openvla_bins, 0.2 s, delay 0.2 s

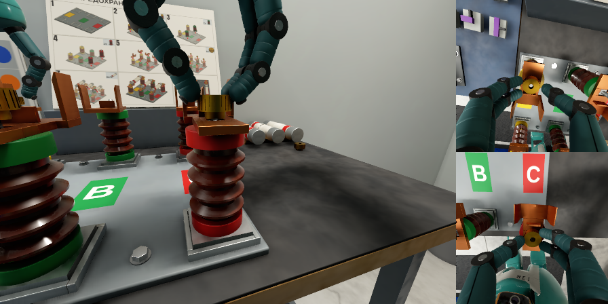R -12 -57 147, -1 95 31, 93 -11 35, 21, tips 0 -20 146, 12 19 147, -12 18 147. L -361 -103 293, 1 96 29, 91 -13 39, 29, tips 0 23 146, 12 -22 146, -12 -23 147. Base. Camera 141, 0 -96 -30

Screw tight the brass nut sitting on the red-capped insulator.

128 128 129 128 206 154 5 128 133 126 128 124 126 128 123 127 128 128 128 128 128 128 58 128 128 128 128 128 128 128 128 128 128 128 128
